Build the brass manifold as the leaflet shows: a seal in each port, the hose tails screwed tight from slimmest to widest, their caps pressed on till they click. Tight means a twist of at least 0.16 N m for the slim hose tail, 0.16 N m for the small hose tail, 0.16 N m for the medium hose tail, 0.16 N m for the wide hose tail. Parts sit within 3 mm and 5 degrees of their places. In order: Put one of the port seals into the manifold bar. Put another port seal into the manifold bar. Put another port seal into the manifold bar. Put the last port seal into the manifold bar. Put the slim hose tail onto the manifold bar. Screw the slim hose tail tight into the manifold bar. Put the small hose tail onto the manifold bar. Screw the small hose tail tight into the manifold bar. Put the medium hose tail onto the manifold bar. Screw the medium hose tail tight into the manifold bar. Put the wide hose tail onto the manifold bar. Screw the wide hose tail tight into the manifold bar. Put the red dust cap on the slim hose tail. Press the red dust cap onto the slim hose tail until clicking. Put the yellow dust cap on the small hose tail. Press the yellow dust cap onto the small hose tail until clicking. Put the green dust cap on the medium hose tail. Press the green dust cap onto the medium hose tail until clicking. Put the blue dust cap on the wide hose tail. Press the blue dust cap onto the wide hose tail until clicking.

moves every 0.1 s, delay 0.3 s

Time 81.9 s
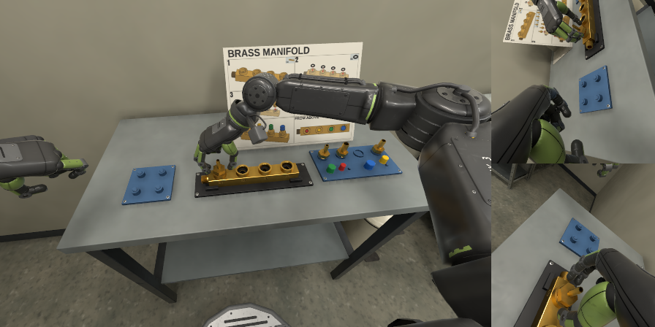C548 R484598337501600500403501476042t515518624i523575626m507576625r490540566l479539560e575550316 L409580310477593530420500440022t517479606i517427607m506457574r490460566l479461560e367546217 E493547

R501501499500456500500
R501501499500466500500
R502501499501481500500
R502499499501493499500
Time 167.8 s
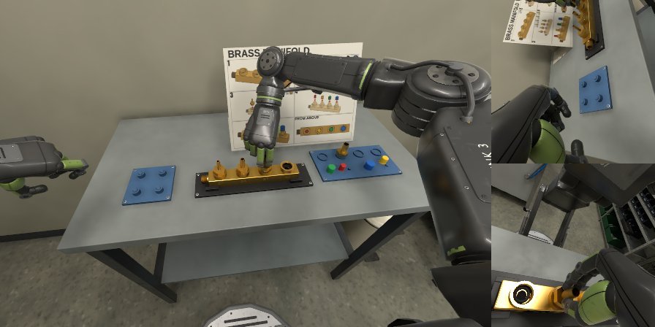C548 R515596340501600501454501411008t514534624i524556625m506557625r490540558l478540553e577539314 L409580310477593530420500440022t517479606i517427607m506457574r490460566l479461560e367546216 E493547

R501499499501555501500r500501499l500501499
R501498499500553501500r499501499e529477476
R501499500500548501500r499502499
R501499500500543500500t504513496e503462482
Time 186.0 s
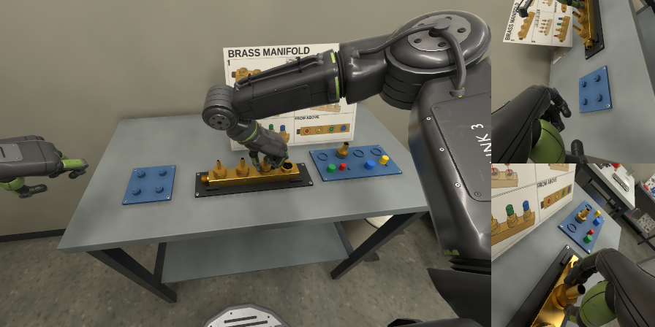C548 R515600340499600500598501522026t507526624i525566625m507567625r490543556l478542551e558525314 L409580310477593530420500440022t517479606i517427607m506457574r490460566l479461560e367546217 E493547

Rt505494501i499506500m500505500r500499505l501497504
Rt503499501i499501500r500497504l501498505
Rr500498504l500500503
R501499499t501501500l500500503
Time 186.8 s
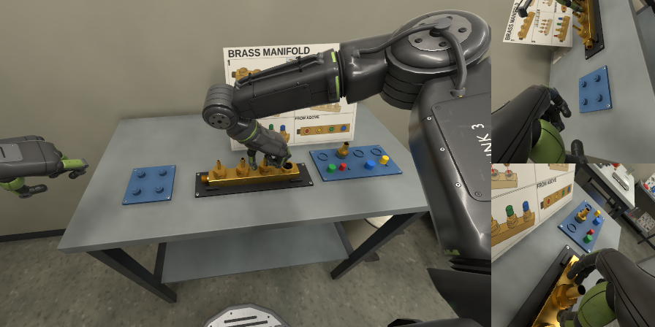C548 R515598340499600500597501522045t514517624i524577625m507577626r490539564l479539558e558524313 L409580310477593530420500440022t517479606i517427607m506457574r490460566l479461560e367546217 E493547

R527476507508485498500e527476484
R535488510511485498500
R539495512512485499500e543499489
R541497513511485499500
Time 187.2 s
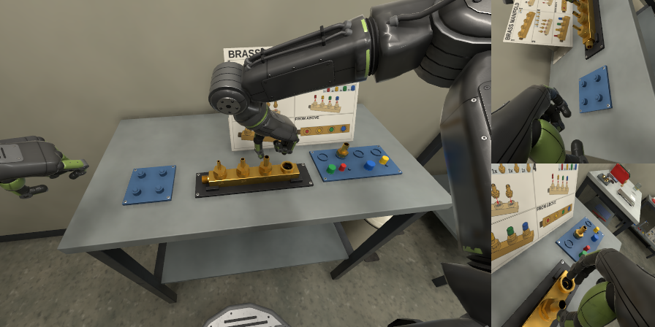C548 R522586343500600507592497538045t514517624i524577625m507577626r490540566l478539559e566513308 L410580310477593530420500440022t517479606i517427607m506457574r490460566l479461560e368546217 E493547

R544499513509484499500
R546499514507483498500
R547499515502483498500e560525476
R548499517498482498500e560535473
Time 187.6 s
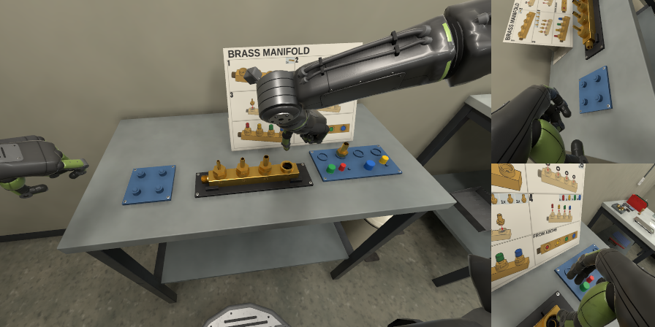C548 R539585349499597522581488557045t514517624i524577625m507577626r490540566l478539559e586513301 L409580310477593530420500440022t517479606i517427607m506457574r490460566l479461560e367546217 E493547

R546500517494483497500e550532472
R544500516491484497500
R540502516489485497500
R537504515489486496500
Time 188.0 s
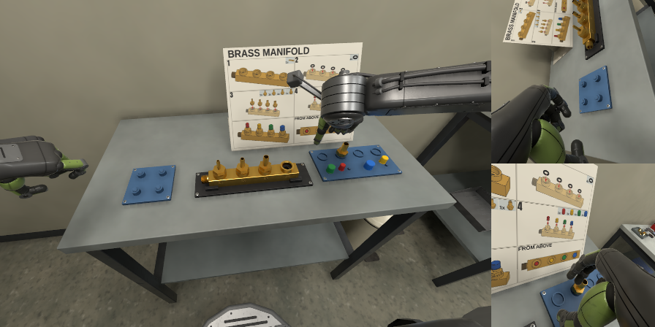C548 R558585356496598519563487577045t514517624i524577625m507577626r490540566l478539559e610525290 L409580310477593530420500440022t517479606i517427607m506457574r490460566l479461560e367546217 E493547

R531512513491487496500
R523521509493490498500e508517496
R513523504496494499500
R505519501499497499500
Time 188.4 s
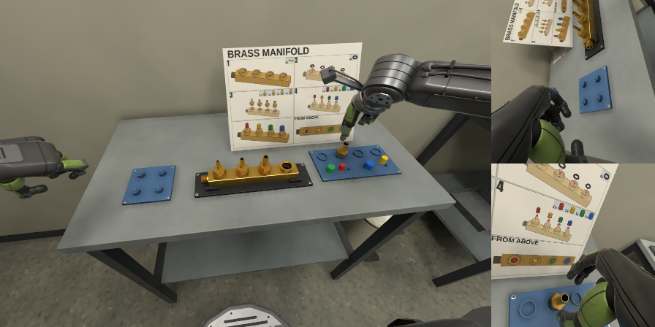C548 R575588362499600503545498589045t514517624i524577625m507577626r490540566l478539559e618531283 L409580310477593530420500440022t517479606i517427607m506457574r490460566l479461560e367546217 E493547

R500509499
R499503499
hold
R500499499
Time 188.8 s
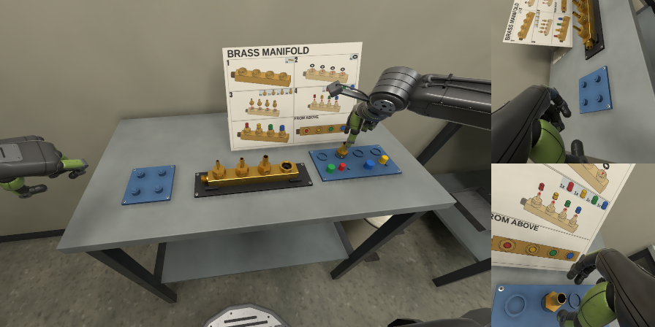C548 R578596363500600499540501592045t514517624i524577625m507577626r490540566l478539559e619536283 L409580310477593530420499440022t517479606i517427607m506457574r490460566l479461560e367546217 E493547

hold
hold
hold
R499498499
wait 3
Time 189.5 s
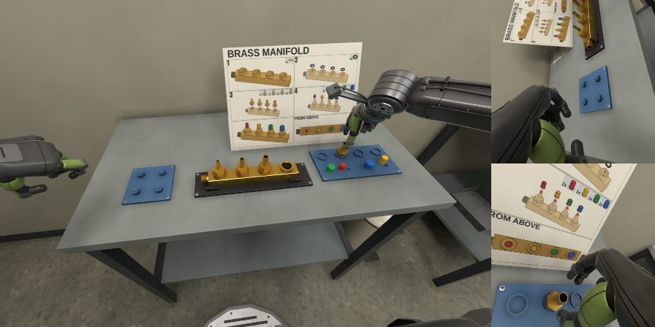C548 R578596363500600499540501592045t514517624i524577625m507577626r490540566l478539559e619536283 L409580310477593530420500440022t517479606i517427607m506457574r490460566l479461560e367546217 E493547

R501507499
R501516499
R500522498
R500523498
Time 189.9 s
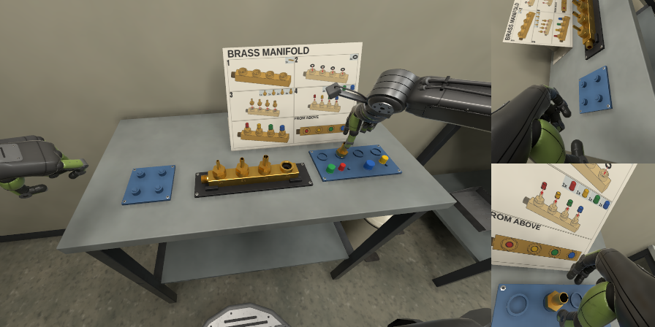C548 R578597363500600499540501592045t514517624i524577625m507577626r490540566l478539559e619536283 L409580310477593530420500440022t517479606i517427607m506457574r490460566l479461560e367546217 E493547

R500519499
R500513500
R500506499
hold
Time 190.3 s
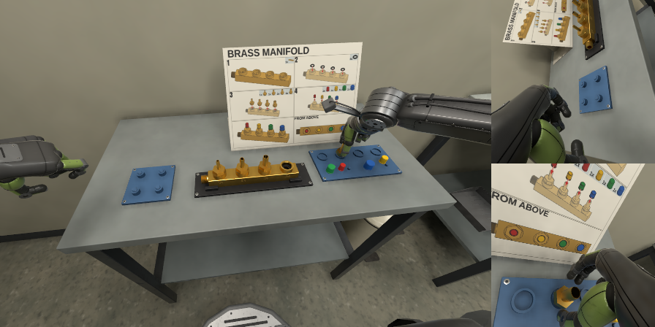C548 R578607363500600499540501592045t514517624i524577625m507577626r490540566l478539559e618539285 L409580310477593530420500440022t517479606i517427607m506457574r490460566l479461560e367546217 E493547

hold
hold
Rt501505500i500495500m500495500
hold
Rt500505500i500495500m500494500
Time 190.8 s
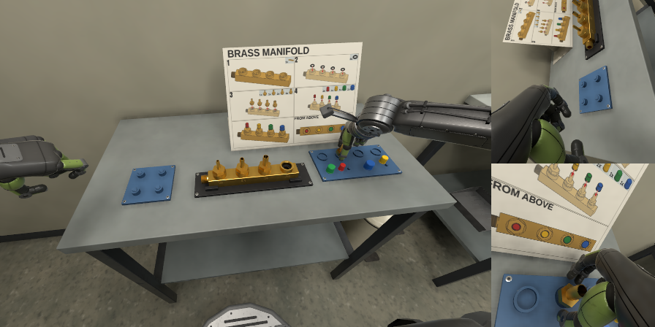C548 R578609363500600499540501592045t514517624i524577625m507577626r490540566l478539559e618540285 L409580310477593530420500440022t517479606i517427607m506457574r490460566l479461560e367546217 E493547

Rt500504500i500495500m500494500
Rt500504500i500495500m500494500
Rt500504500i500495500m500494500
Rt500504500i500495500m500494500
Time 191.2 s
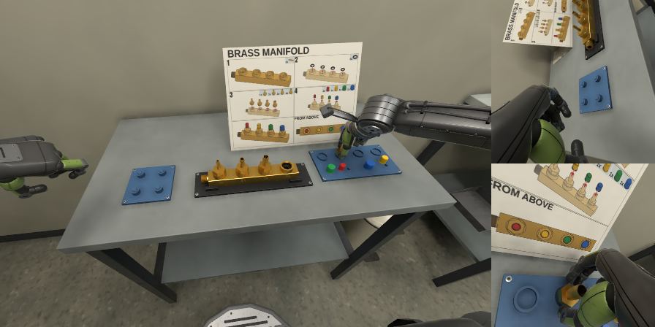C548 R578609363500600499540501592033t515522624i524571625m507570626r490540566l478539559e618540285 L409580310477593530420500440022t517479606i517427607m506457574r490460566l479461560e367546217 E493547

Rt500500499i500495500m500499500
Rt500504499i499499500m499497499
Rt501512498i499497499m499495498r500500498l501500499
Rt501518496i499494498m499492497r500500497l501500497
Rt501519495i499492497m500491496
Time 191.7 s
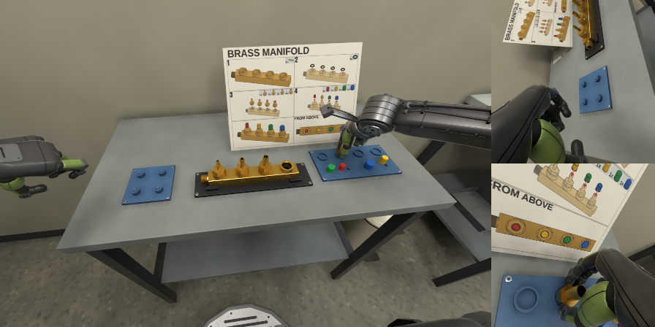C548 R578609363500600499540501592028t515523624i524566626m507566626r490540566l478539559e618540285 L409580310477593530420500440022t517479606i517427607m506457574r490460566l479461560e367546217 E493547

R501495500501499500500i499491497m500490496r500500497l501500497
R501487500501497500500t501518495r500500497
R500475499500494500500i499491498l500500498
R499464498500490500500r500500497l500500498
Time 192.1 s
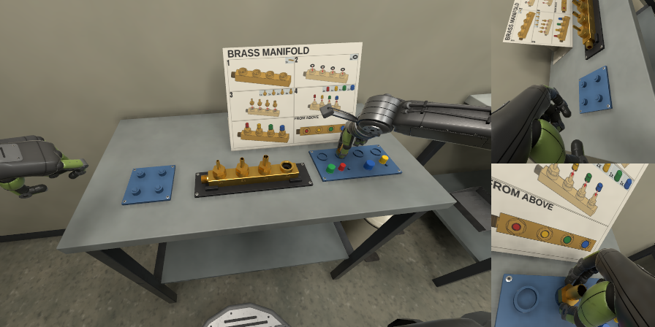C548 R578609363500600499540501592025t515526624i524566625m506565626r490540563l479539557e619540285 L409580310477593530420500440022t517479606i517427607m506457574r490460566l479461560e367546217 E493547

R496463497500487500500
R490471495500484500500r500501497l500501498
R485481493500482500500
R482488491500481500500
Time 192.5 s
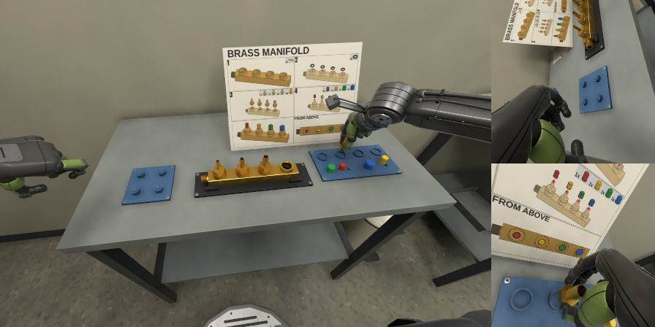C548 R577597363500600500529500596025t515526624i524566625m506565626r491540559l479540554e621538280 L409580310477593530420499440022t517479606i517427607m506457574r490460566l479461560e367546217 E493547

R481492491500481501500r499501499l500501499
R481496491500482501500e501499498
R480498490500482500500e500497499
R479498490500481500500r500501499l500501499
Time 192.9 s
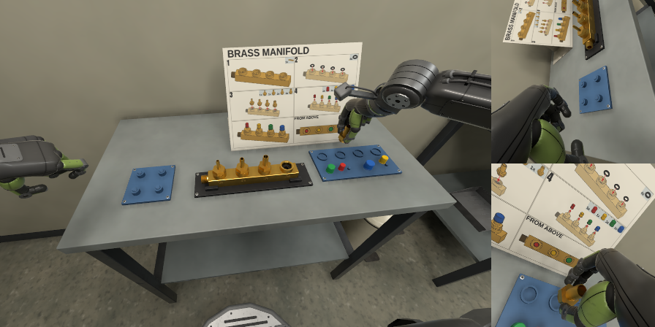C548 R570590360501600500502500600025t515526624i524566625m506565626r491541557l479541552e622538278 L409580310477593530420500440022t517479606i517427607m506457574r490460566l479461560e367546217 E493547

R479498490500481500500
R480498490500482501500
R480499490500482501500
R480499491500481500500
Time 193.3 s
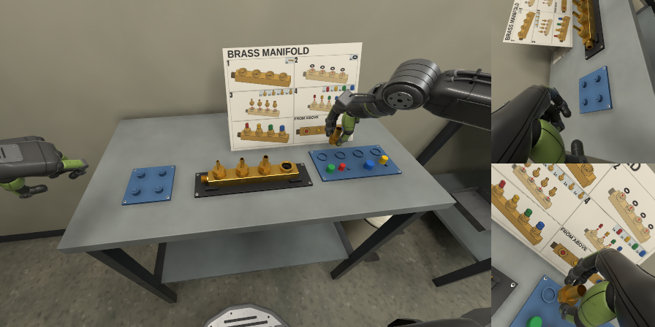C548 R562590356500600500475500597025t515526624i524566625m506565626r490542556l478542551e622537278 L409580310477593530420499440022t517479606i517427607m506457574r490460566l479461560e367546217 E493547

R480499491500481500500
R480499490500482501500
R480499490500482501500e495496506
R480499490500481500500
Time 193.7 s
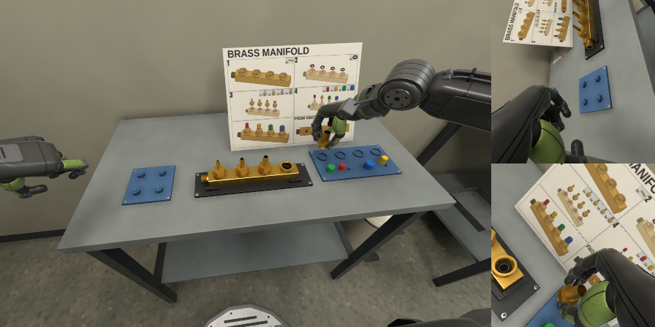C548 R553590352501600500449500586025t515526624i524566625m506565626r490542556l478542551e621537280 L409580310477593530420500440022t517479606i517427607m506457574r490460566l479461560e367546217 E493547

R481499491500481500500
R480500490500482500500
R481500491500482501500
R481500490500481501500
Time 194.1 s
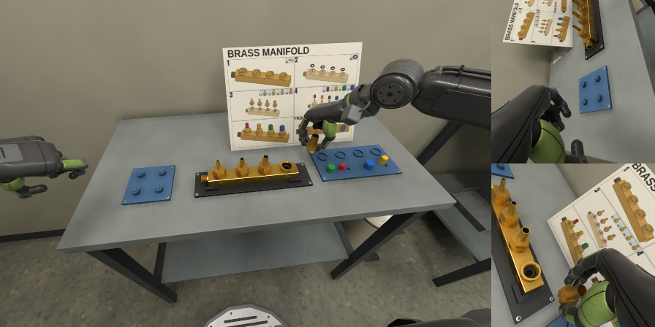C548 R544589349500600500427500569025t515526624i524566625m506565626r490542556l478542551e619536283 L409580310477593530420500440022t517479606i517427607m506457574r490460566l479461560e367546217 E493547

R482501491500482500500
R483502492500484500500
R487503493500488500500
R492504495500491500500
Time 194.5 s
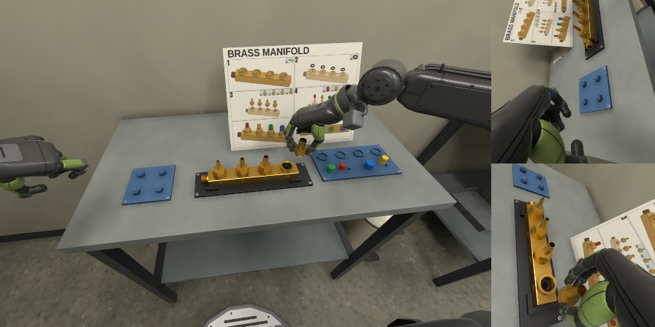C548 R535590345500600500411500546025t515526624i524566625m506565626r490542556l478542551e615537288 L409580310477593530420500440022t517479606i517427607m506457574r490460566l479461560e367546217 E493547

R496503497500495501500
R499501498500498501500
R501499499
hold
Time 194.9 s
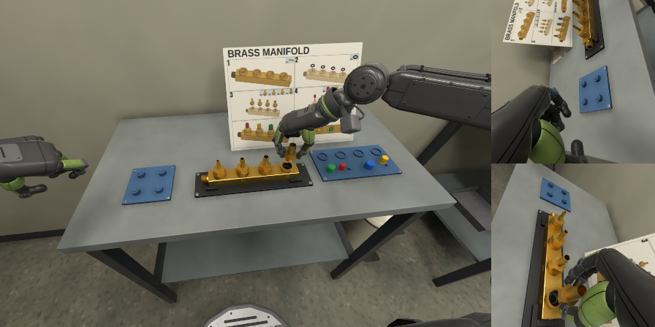C548 R530592343500600500405500530025t515526624i524566625m506565626r490542556l478542551e613539291 L409580310477593530420500440022t517479606i517427607m506457574r490460566l479461560e367546217 E493547

hold
R500505499
R500511499e498500502
R501512499
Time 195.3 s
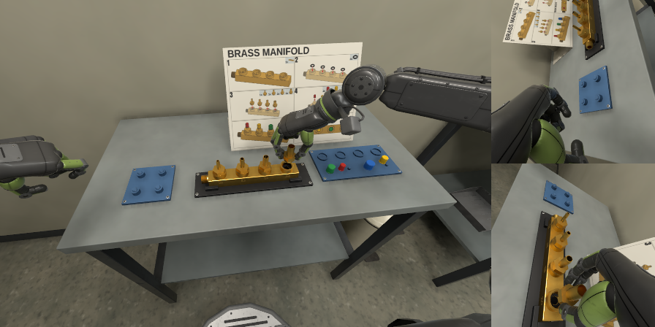C548 R530592343500600500405500530025t515526624i524566625m506565626r490542556l478542551e613539291 L409580310477593530420500440022t517479606i517427607m506457574r490460566l479461560e367546217 E493547

R501509499
R501507499
R501505499
hold
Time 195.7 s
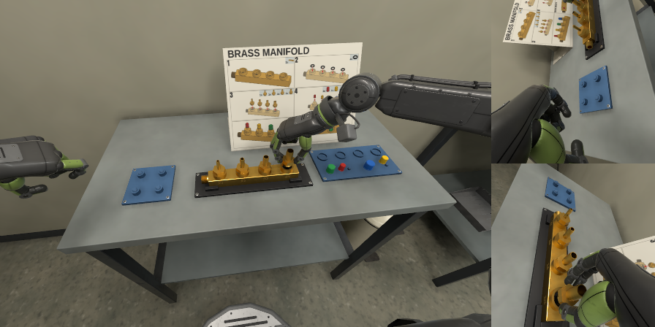C548 R530597343500600500405500530025t515526624i524566625m506565626r490542556l478542551e613540292 L409580310477593530420500440022t517479606i517427607m506457574r490460566l479461560e367546217 E493547

hold
R500500499500508500500
R501500499500517499500
R501499499500526499500
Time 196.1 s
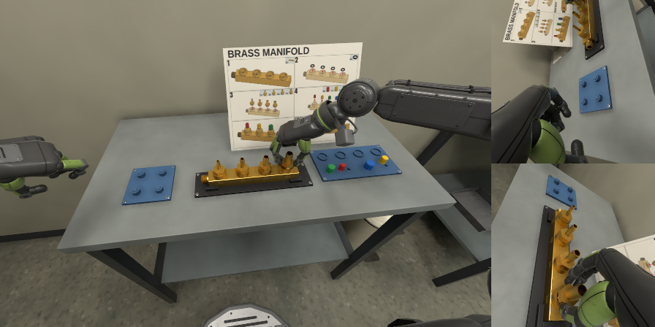C548 R530599343500600500405500530025t515526624i524566625m506565626r490542556l478542551e613540292 L409580310477593530420500440022t517479606i517427607m506457574r490460566l479461560e367546217 E493547

R501500499499532500500
R501500499500535500500e500495499
R501500499500536500500e497502504
R501500499500539500500
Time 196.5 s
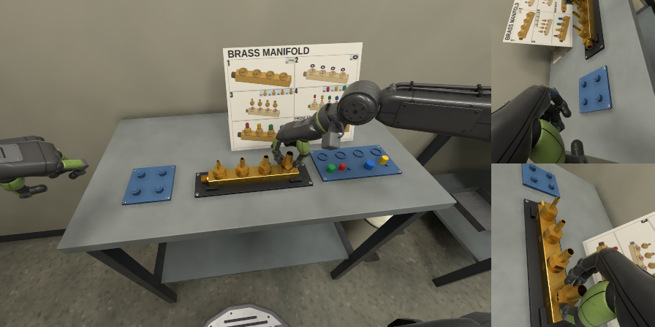C548 R530599343500600500421500561025t514526624i524565625m506565626r490542556l478542551e614537290 L409580310477593530420500440022t517479606i517427607m506457574r490460566l479461560e367546217 E493547

R501500499500543500500
R501499499500546500500
R501499499500546500500
R501500499500547499500e463490527
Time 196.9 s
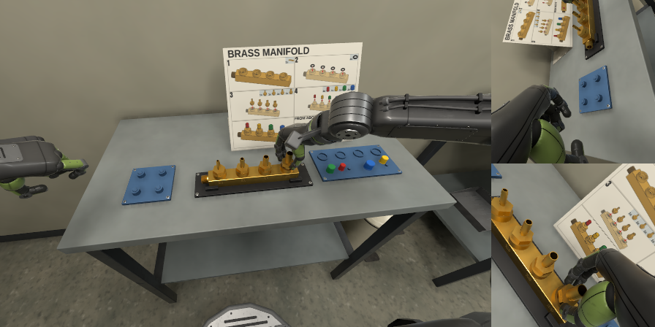C548 R530599343500600499467500594025t514526624i524565625m507566626r490542556l478542551e610536294 L409580310477593530420499440022t517479606i517427607m506457574r490460566l479461560e367546217 E493547

R502500499500547499500
R502499499500548499500
R501499499499547500500e459496520
R501500499499547500500e459488515
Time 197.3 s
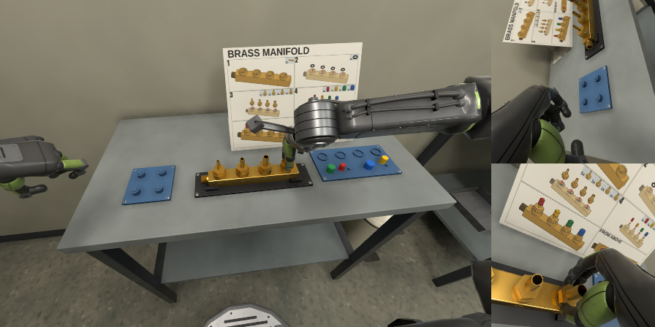C548 R530599343499600500534500594025t514526624i524565625m507566626r490542556l478542551e596533305 L409580310477593530420500440022t517479606i517427607m506457574r490460566l479461560e367546217 E493547

R501500498499547499500e460481510
R501500498499544499500e462480506
R501500498500540500500e468483503
R501499498500530500500
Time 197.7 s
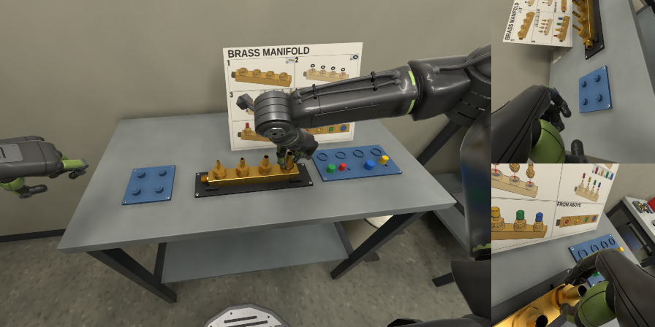C548 R530599343499600500587501550025t514526624i524565625m507566626r490542556l478542551e579529311 L409580310477593530420499440022t517479606i517427607m506457574r490460566l479461560e367546217 E493547

R501499499500515500500
hold
hold
Rt503518495i498491497r500501500
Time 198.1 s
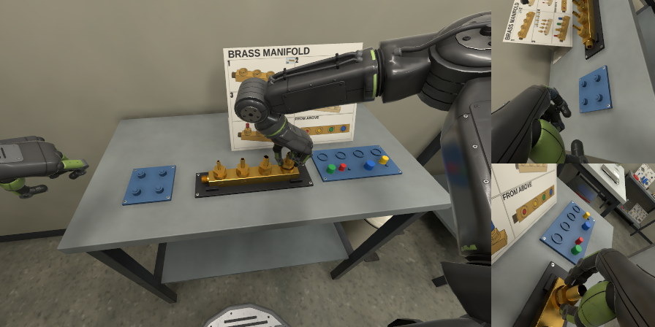C548 R530599342500600500600500508025t514526624i524565625m507566626r490542556l478542551e570525312 L409581310477593530420500440022t517479606i517427607m506457574r490460566l479461560e367546217 E493547

hold
Rt503515496i499492497m500491497
Rt501506499i500497499m500496499
R500499499t500499500i500501500m500501500r500499500
Rt499497500i500503500m500503500
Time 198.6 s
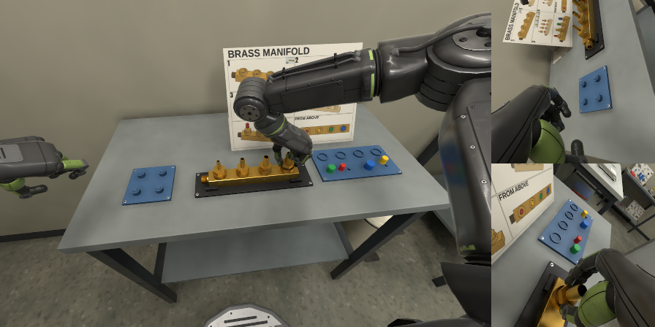C548 R530599342500600500600500508025t515525624i524566625m507566626r490543556l478542551e570525312 L409580310477593530420500440022t517479606i517427607m506457574r490460566l479461560e367546217 E493547

R500499499500499500500t500496500i500504500m500504500
R501493499500494500500
R501485499500488500500t500499500
R502486499500475501500i500501500m500502499r500498502l500499501e513486491
R502494499500459501500t500501500i500501500r500499506l501498505e522488489
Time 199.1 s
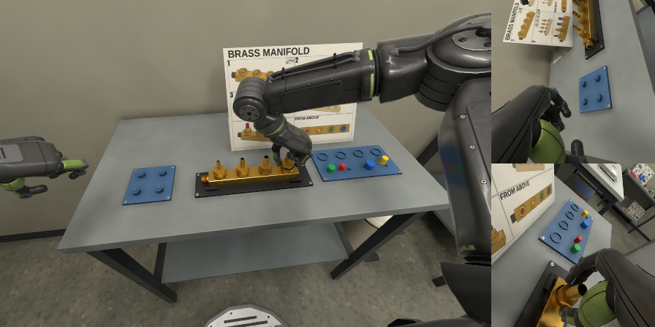C548 R530598342500600500599500512033t514522624i524570625m507570626r490542556l478542551e571525312 L409580310477593530420500440022t517479606i517427607m506457574r490460566l479461560e367546217 E493547

R502498499500451500500r500499505l500498503e531493487
R501499499500449500500t501500500m499500500l501498505
R501500499500449500500r500500502l500499504e541502483
R501499499500449501500r500500502
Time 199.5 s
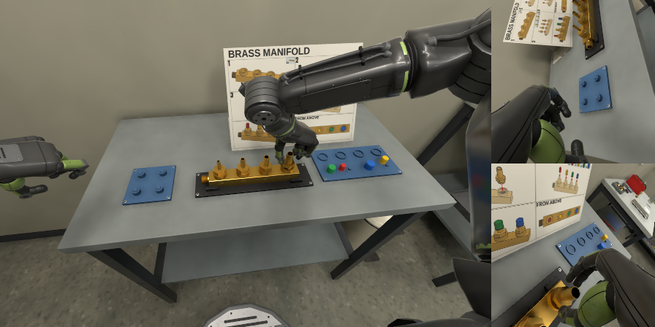C548 R530595342500600499579501561034t514522624i524571625m507572625r490540561l479540554e580520307 L409580310477593530420500440022t517479606i517427607m506457574r490460566l479461560e367546217 E493547

R501499499500449501500r500500502l500500502e546510476
R501499499500449501500r500500502l500500502
R501499499501451501500r500500502
R501499499501455501500r500500502e529513479
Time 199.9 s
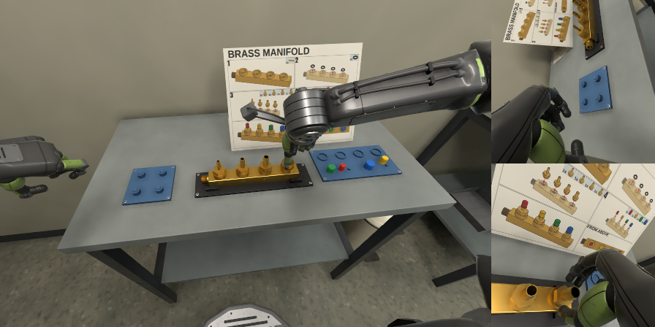C548 R530595342500600499515501599034t515522624i524571625m506572625r490540563l478539558e598522299 L409580310477593530420500440022t517479606i517427607m506457574r490460566l479461560e367546217 E493547

R501500500500459501500
R501499501500462501500
R501499501500465501500
R501499500500466501500e507520500
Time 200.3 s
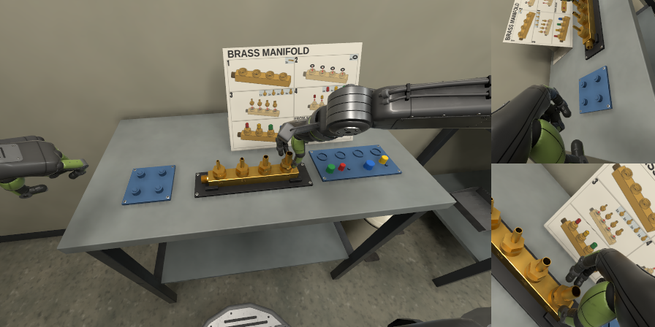C548 R530595342501600500449500586034t515522624i524571625m506572625r490540566l478539560e610528290 L409580310477593530420500440022t517479606i517427607m506457574r490460566l479461560e367546217 E493547

R501499500500464500500e504530506
R502500500500462500500e500534510
R501500500500458500500e493533515
R501500500500453500500
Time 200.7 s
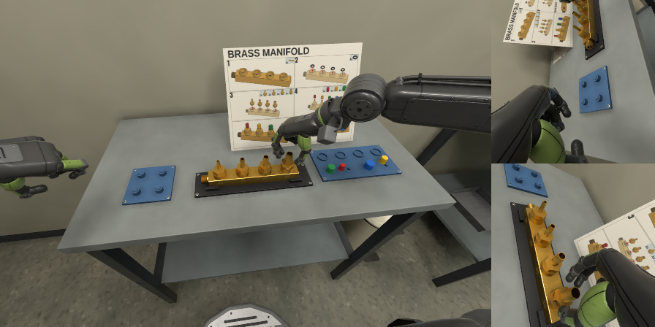C548 R530594343500600500413500549034t515522624i524571625m506572625r490540566l478539560e614536290 L409580310477593530420500440022t517479606i517427607m506457574r490460566l479461560e367546217 E493547

R500499499500449500500
R500499499500448500500
R500499499500448500500e463502528
R500499499500449500500
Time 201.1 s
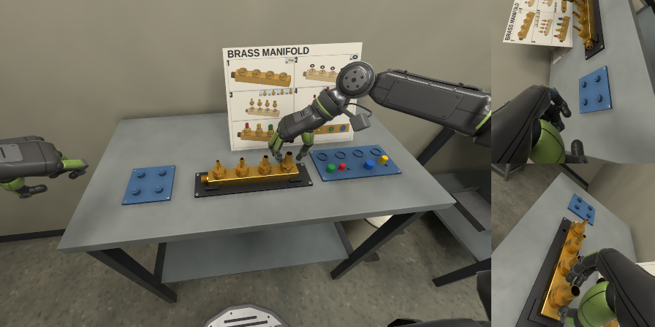C548 R530595343500600500401500483034t515522624i524571625m506572625r490540566l478539560e607547298 L409580310477593530420499440022t517479606i517427607m506457574r490460566l479461560e367546217 E493547

R500499499501448500500e457496525
R501500499501448499500
R501499500501448499500e458490517
R501500499501449499500e460479513
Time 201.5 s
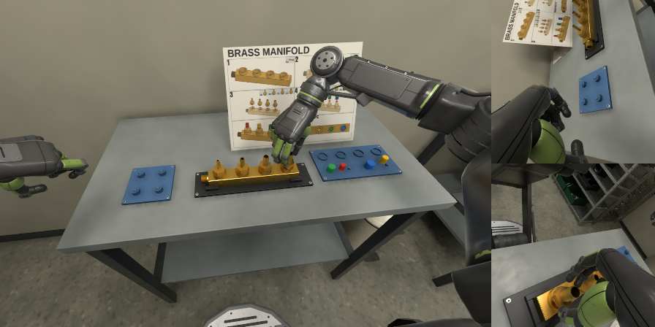C548 R530595342499600500441499420034t515522624i524571625m506572625r490540566l478539560e591548309 L409580310477593530420500440022t517479606i517427607m506457574r490460566l479461560e367546217 E493547

R501499499501453498500e466473507
R502498500501460498500e472475504
R502498500500474499500e483483501
hold
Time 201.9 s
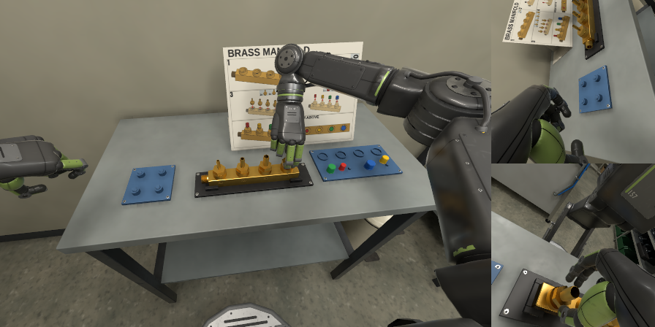C548 R530595342499600500511500401034t515522624i524571625m506572625r490540566l478539560e576540315 L409580310477593530420500440022t517479606i517427607m506457574r490460566l479461560e367546216 E493547

hold
R502500500501500500500
hold
Rt500501500i500499500m500499500
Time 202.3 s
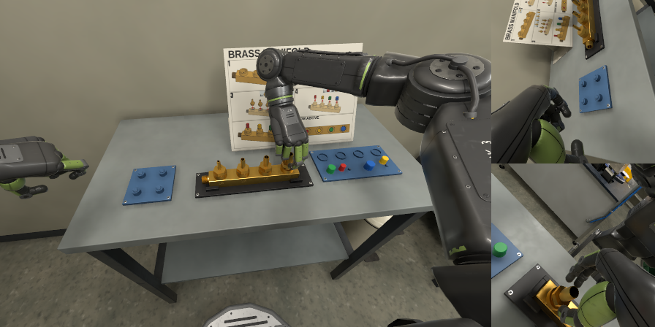C548 R530595342500600500533500406034t515522624i524571625m506572625r490540566l478539560e572537315 L409581310477593530420500440022t517479606i517427607m506457574r490460566l479461560e367546217 E493547

Rt500505500i500495500m500495500
hold
Rt500505500i500495500m500495500
Rt500504500i500495500m500495500
Rt500504500i500495500m500495500
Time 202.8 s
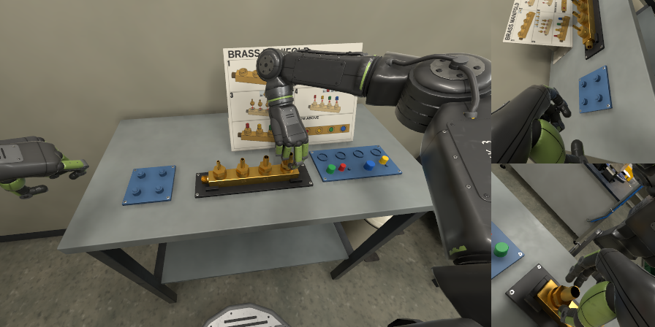C548 R530595342500600501534501406029t515525624i524568625m506569625r490540566l478539560e572537315 L409581310477593530420500440022t517479606i517427607m506457574r490460566l479461560e367546217 E493547

Rt500504500i500495500m500495500
Rt500504500i500495500m500495500
Rt500504500i500495500m500495500
Rt499500500i500499500m500498500
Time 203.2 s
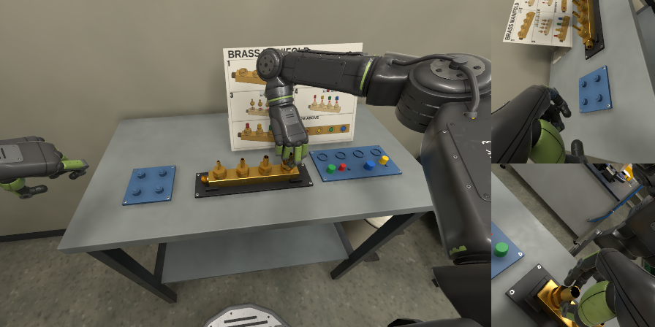C548 R530595342500600501534501406018t515530624i524562625m506563625r490540566l478539560e572537315 L409581310477593530420500440022t517479606i517427607m506457574r490460566l479461560e367546217 E493547

Rt500505499i499498499m500498499l501500499
Rt501511497i498495498m500496498r500500497l501500497
Rt501515495i498493497m500494496
R501499499500507500500m500494497r500500497l501500497
R501499498500519500500t501514496i499492498m500493497r500500497l501500497
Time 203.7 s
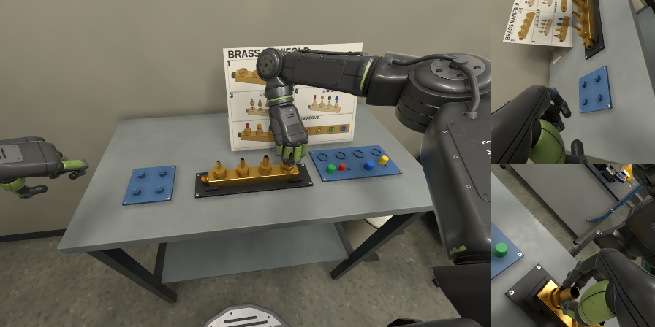C548 R530595342500600501534501406013t515532625i524560626m506560626r490540566l479539559e572537315 L409581310477593530420500440022t517479606i517427607m506457574r490460566l479461560e367546217 E493547

R501499498500533500500e516502496
R501499498500545500500t502514496r500500497l500500498
R501499499500552500500r499500497l500500498e533500489
R501499499500555501500
